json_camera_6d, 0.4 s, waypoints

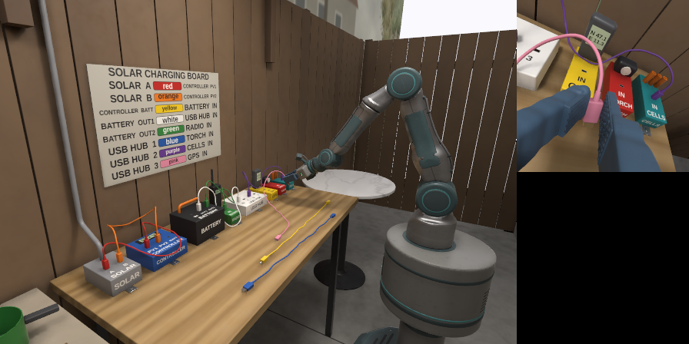R 139 27 1384, -63 33 71, 58 -40 71, 16. Base. Camera 513, 0 -96 -27
{"arm": {"position": [0.139, 0.027, 1.384], "rotation": [-0.514, -0.856, -0.057, 0.585, -0.399, 0.706], "gripper": 0.016}, "base": [0.000, 0.000, 0.000]}

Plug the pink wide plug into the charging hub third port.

{"arm": {"position": [0.006, 0.026, 1.347], "rotation": [-0.075, -0.971, -0.227, 0.715, -0.211, 0.667], "gripper": 0.000}, "base": [0.000, 0.000, 0.000]}
